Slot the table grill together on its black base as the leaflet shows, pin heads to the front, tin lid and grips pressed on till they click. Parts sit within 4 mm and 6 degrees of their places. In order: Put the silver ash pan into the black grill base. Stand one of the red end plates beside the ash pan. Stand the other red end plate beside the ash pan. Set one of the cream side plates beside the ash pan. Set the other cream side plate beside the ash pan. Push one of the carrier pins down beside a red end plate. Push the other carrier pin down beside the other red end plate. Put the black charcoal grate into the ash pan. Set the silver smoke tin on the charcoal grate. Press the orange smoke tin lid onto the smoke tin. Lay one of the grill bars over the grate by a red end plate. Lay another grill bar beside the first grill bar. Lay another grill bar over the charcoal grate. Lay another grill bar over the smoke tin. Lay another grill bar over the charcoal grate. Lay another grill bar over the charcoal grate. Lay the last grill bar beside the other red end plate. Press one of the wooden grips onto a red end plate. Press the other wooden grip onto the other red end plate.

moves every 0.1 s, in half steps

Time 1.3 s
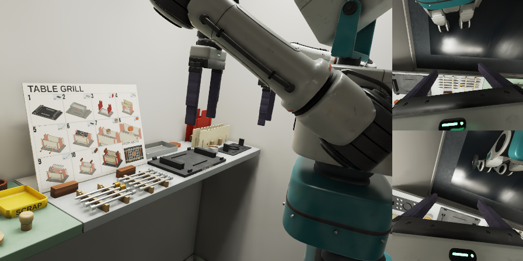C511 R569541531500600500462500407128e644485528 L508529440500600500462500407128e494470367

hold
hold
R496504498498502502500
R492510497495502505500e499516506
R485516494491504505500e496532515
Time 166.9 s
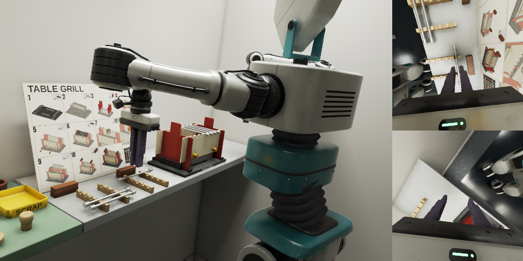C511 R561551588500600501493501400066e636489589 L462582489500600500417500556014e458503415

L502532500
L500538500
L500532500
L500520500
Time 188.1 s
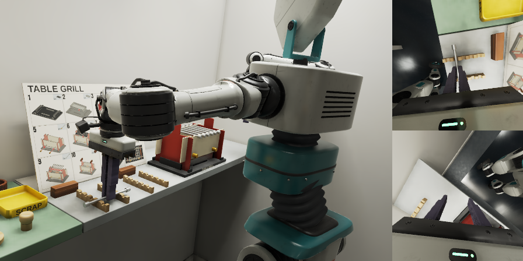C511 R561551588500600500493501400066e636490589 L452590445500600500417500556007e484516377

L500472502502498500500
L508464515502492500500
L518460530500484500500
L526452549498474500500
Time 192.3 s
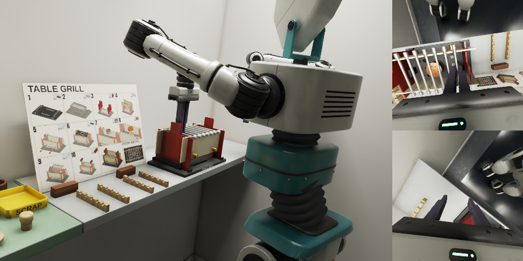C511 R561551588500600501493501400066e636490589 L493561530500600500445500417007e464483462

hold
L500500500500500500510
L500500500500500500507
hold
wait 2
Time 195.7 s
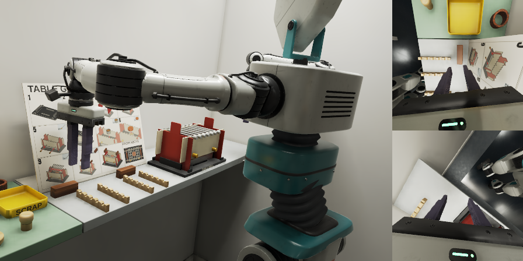C511 R561551588500600500493500400066e636490589 L425577456501600500411501545036e468508394

L464530466500520502500
L480516480500512502500
L491508491
hold
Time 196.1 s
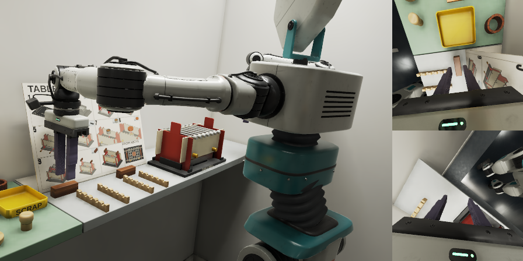C511 R561551588500600500493501400066e636490589 L420581451500600500416500555036e468509393

hold
hold
L500498500500502500500
hold
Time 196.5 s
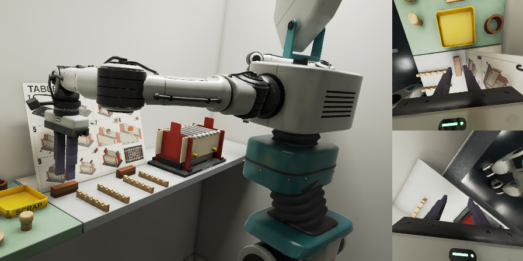C511 R561551588500600501493501400066e636490589 L420581451500600500417500555036e468509393

L500500500
hold
hold
L500512500
L500524500
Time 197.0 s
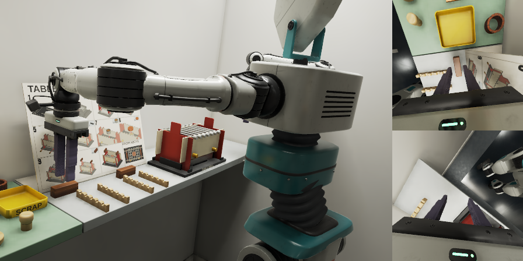C511 R561551588500600501493501400066e636490589 L420583451500600500417500555036e468509393

L500536500498498500500
L500544502
L500536502500500500500
L500524500
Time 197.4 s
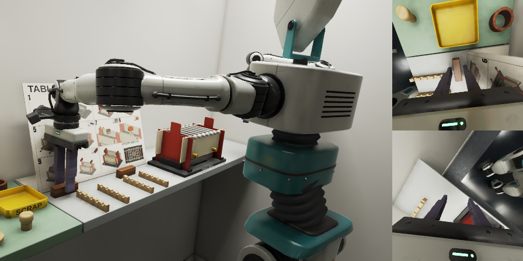C511 R561551588500600500493501400066e636490589 L420591451500600500416500555036e467510395

L500512498
hold
L500500500
L500500500500500500464
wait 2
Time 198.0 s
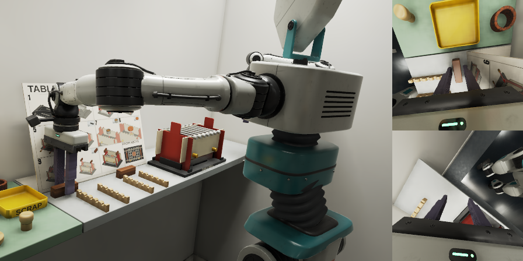C511 R561551588500600501493501400066e636490589 L420592451500600500416500555036e467510395

hold
hold
hold
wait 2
L502488504
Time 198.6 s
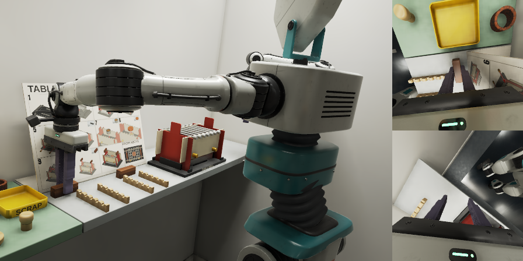C511 R561551588500600500493501400066e636490589 L420592451500600500416500555021e467510395

L505476507500498500500
L519462522500490500500
L533450540500482500500
L545440557500476500500
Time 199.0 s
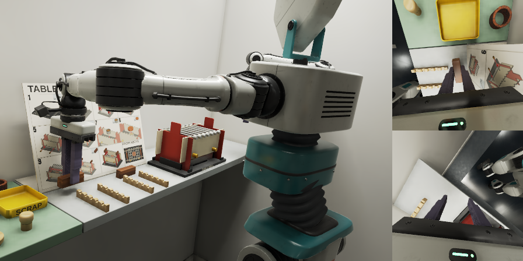C511 R561551588500600501493501400066e636490589 L424584456500600500413500549021e467509395

Re502500500 L554436566500472500500e487480524
L556436570500472498500e484472532
L556438570500472498500
L558442570500472498500
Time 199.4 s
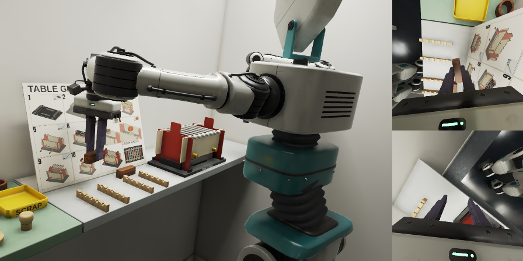C511 R561551588500600501493501400066e636490589 L436570471499600500404500529021e464504401

L561444571500470498500
L563448575500470498500
L563452577500472500500
L563458577500472500500
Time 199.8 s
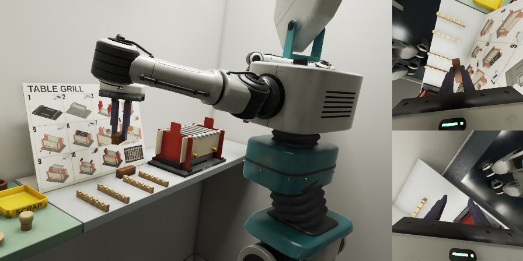C511 R561551588500600501493501400066e636490589 L449558487499600499400500508021e460498413

L566462579502470500500e490460570
L568466581502470498500e494458573
L570470580502472498500e499462579
L570470580502472500500
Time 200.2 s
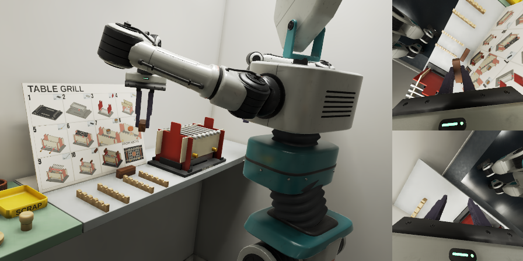C511 R561551588500600501493501400066e636490589 L464551504500600499401500486021e458489430

L568470581502472500500
L568470581500470500500
L568472581500470500500e524462588
L570476580502470500500
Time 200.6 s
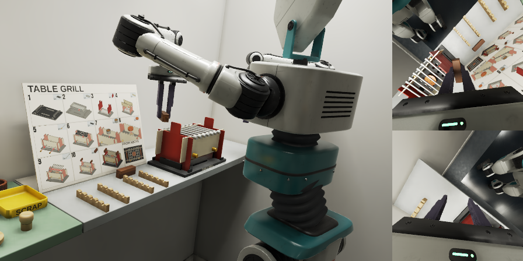C511 R561551588500600501493501400066e636490589 L479544522499600499407499464021e462482450

L570480582502470500500
L568488583502470498500
L568492585502470498500e546482585
L568498585502470500500e554484584
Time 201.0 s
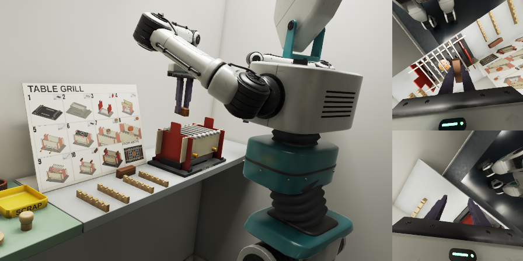C511 R561551588500600501493501400066e636489589 L494541540500600499417500444021e471477469

L570502584502470502500e560492584
L570506584502470500500e564502583
L568506585502472500500e570508580
L566508583502472500500e577510576
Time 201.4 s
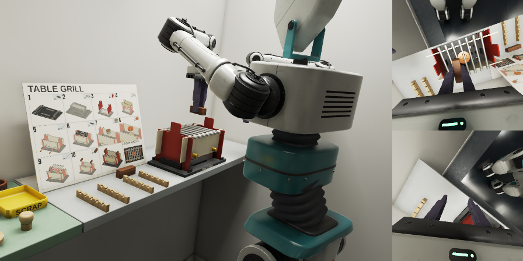C511 R561551588500600501493501400066e636489589 L509542559500600499432499427021e485477488

L561510577502474500500
L545508559502480500500
L528506537502488502500
L512502519
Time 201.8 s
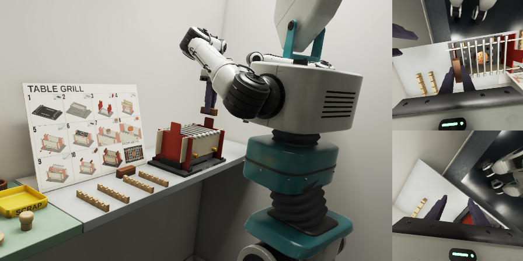C511 R561551588500600501493501400066e636490589 L520544572500600499444499417021e500480500

L503500508502498500500
L500500502
hold
hold
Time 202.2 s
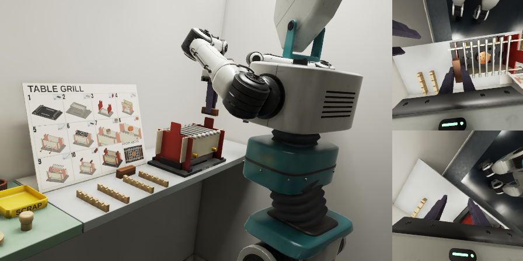C511 R561551588500600501493501400066e636490589 L521544573500600500445500416021e500481500

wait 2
L500506498
L502514496
L502516496500502500500
L500516496
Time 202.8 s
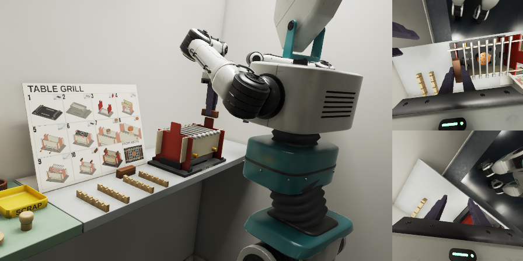C511 R561551588500600500493500400066e636490589 L521546572500600500445500417021e499481500

L500516498
L500516500
L500514500
L500514500
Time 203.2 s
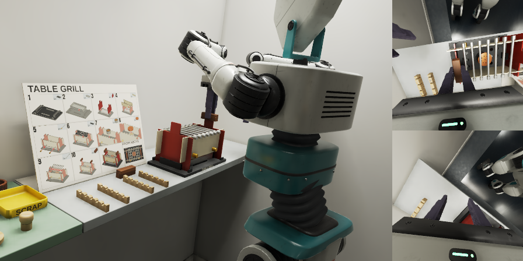C511 R561551588500600500493500400066e636490589 L521550572500600500444500417021e498483500

hold
hold
hold
L500506500
L500510500
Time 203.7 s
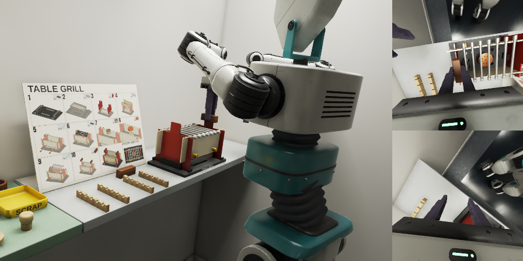C511 R561551588500600501493501400066e636490589 L521551572500600500444500417021e498483500

L500516500
L500522500
L500526500
L500530500
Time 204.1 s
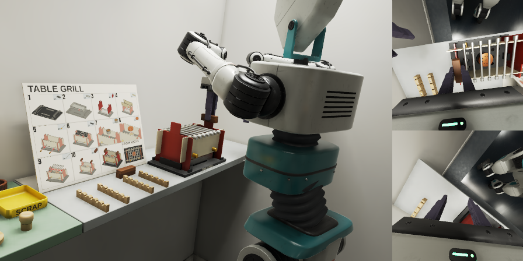C511 R562551588500600501493501400066e636490589 L521551572500600500444501417021e497484500

L500530500
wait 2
L500520500
L500512500
L500502500e504494500
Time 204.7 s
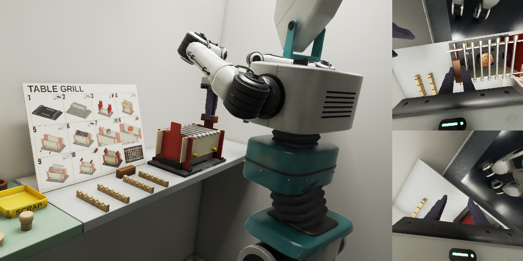C511 R561551588500600501493501400066e636490589 L521551572500600500444500417021e497484500

L500494500
hold
hold
L498492498
hold
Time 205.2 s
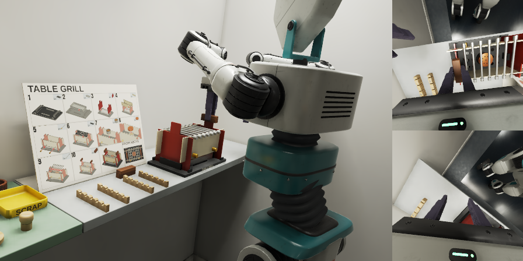C511 R561551588500600500493500400066e636490589 L521551572500600500444500417021e498483500

hold
L500492500500500500511
hold
hold
L500496498
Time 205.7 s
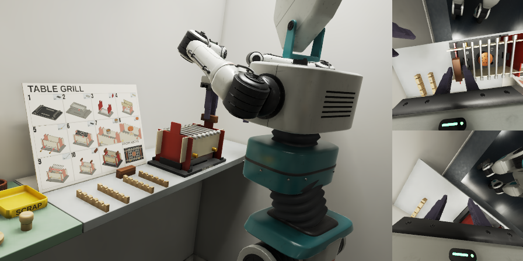C511 R561551588500600501493501400066e636490589 L521550572500600501445501417032e498482500

L502502498
L500488500
L500472498
L497462492500504500500
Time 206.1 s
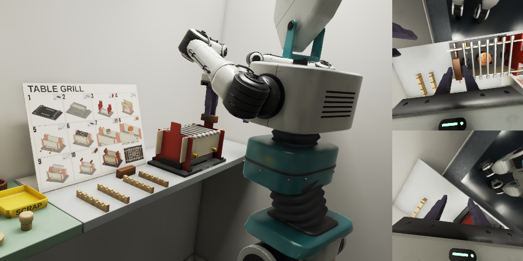C511 R561551588500600500493501400066e636490589 L521547572500600500444500417032e498481500

L490460485500512500500
L478454468498522500500
L464448452498532500500e463468458
L457452443500536500500e452468447
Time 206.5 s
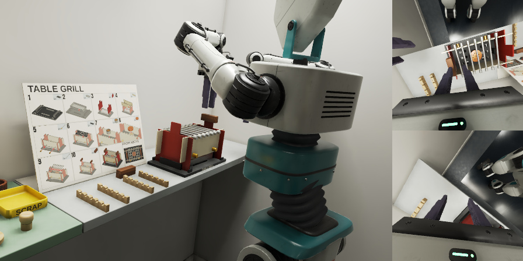C511 R561551588500600500493500400066e636490589 L516537565500600500432500427032e493476494

L451460439500536500500e447478446
L445474440498538498500e445492444
L437488439498538498504e445500442
L430502436498536500500e442508438
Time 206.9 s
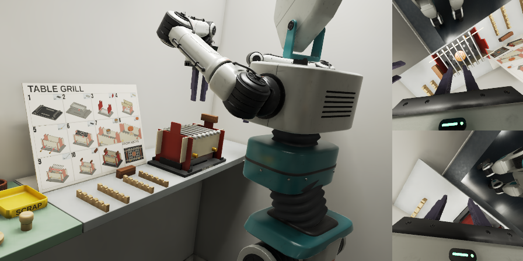C511 R561551588500600500493500400066e636490589 L504531552501600500414501449032e481473481

L424514434498536500500e442516434
L422526435498536500500e444522432
L422536435498534500500e448528430
L426544436498534500500e454532431
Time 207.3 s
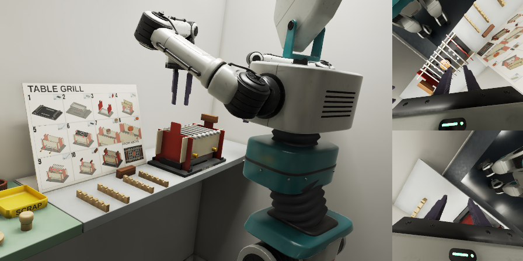C511 R561551588500600500493500400066e636489589 L487536537501600500404501474036e468478465

L430552436498532500500
L436558435500532500500
L442562434500534500500
L446562436498536502500
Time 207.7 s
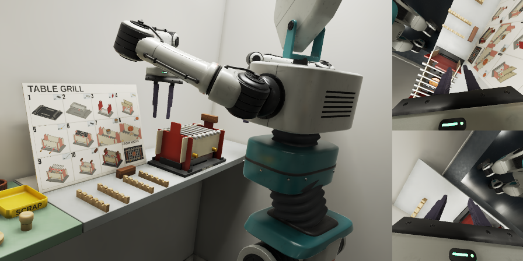C511 R561551588500600500493500400066e636490589 L473548523501600500400501499036e460487449

L451560439498536502500e482534436
L453556441500536500500e489528437
L455554443500536500500
L457556445500538500500
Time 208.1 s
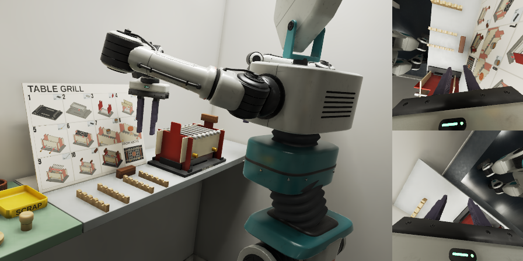C511 R561551588500600500493500400066e636490589 L463561510500600500404500526036e457494435

L458560447500536500500
L460568446498532500500
L464572452498526500500
L476558465500516500500
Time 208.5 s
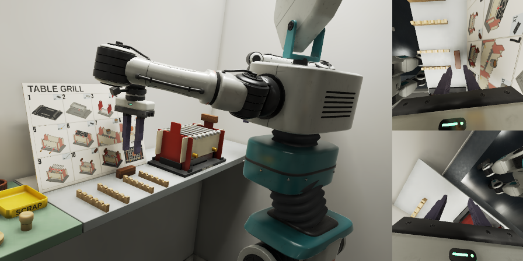C511 R561551588500600500493500400066e636490589 L454575499500600499413501549036e456502424

L488538481500508502500
L495518493500502502500
L498508496
hold
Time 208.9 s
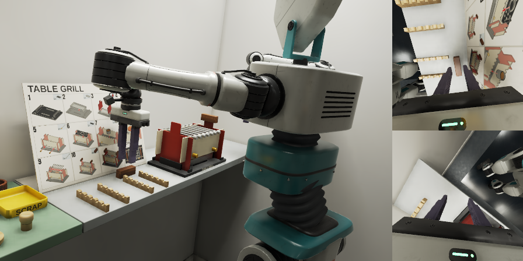C511 R561551588500600500493500400066e636490589 L452581496500600500415500552036e457504422

hold
hold
hold
hold
L500510502
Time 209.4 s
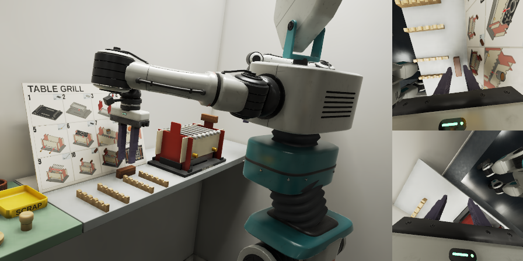C511 R561551588500600501493501400066e636490589 L452581496500600500414500552036e457504422

L502524504
L502538504e498504504
L500544502e498504504
L500536502
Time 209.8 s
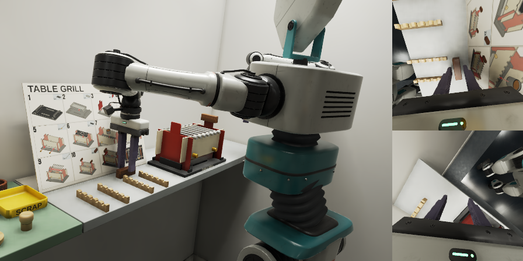C511 R561551588500600501493501400066e636490589 L452589496500600499414500552036e456505423

L500524500
L500512500502500500500
hold
hold
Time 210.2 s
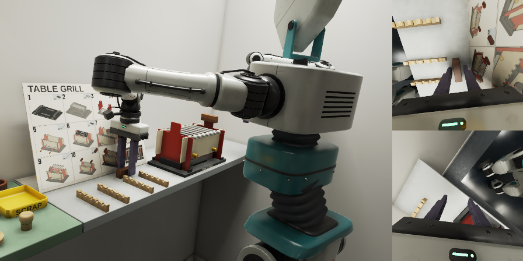C511 R561551588500600501493501400066e636490589 L452591496500600500414500552036e456507423

hold
L500500500500500500464
hold
hold
hold
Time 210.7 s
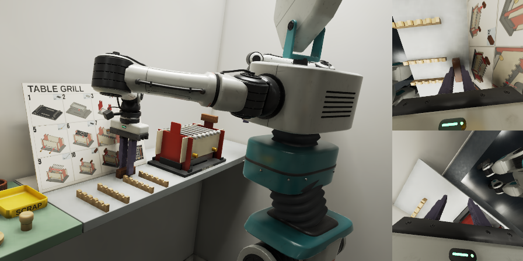C511 R561551588500600500493501400066e636490589 L452591496500600500414500552021e456507423

hold
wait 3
L500486500
L502472500500494500500
L508454503500480500500
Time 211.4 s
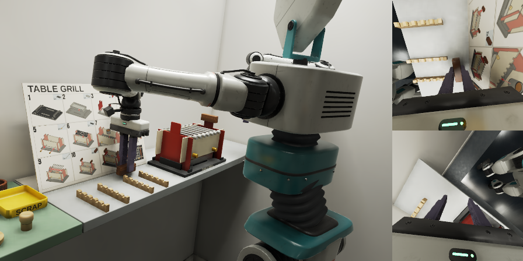C511 R561551588500600500493501400066e636490589 L453587496500600500412500548021e456506423

L513442507500470500500
L515438506500464500500
L515440508500462500500
L517444508498462498500
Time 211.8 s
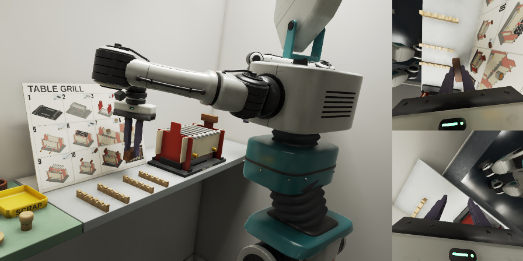C511 R561551588500600501493501400066e636490589 L456574498500600501403499523021e457502422

L519446512498462498500e501472510
L522448514500462500500e502472514
L524450513500462500500
L526454517500462500500
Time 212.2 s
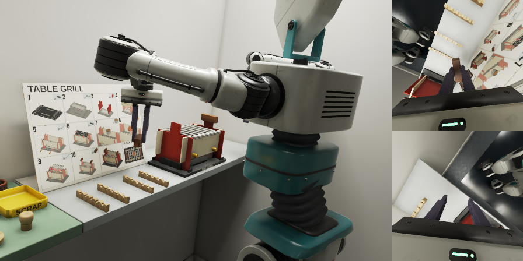C511 R561551588500600501493501400066e636490589 L461563501500600500400500494021e457497425

L528456519500462500500
L531456523500462500500
L533456524500462498500
L535458526500462498500
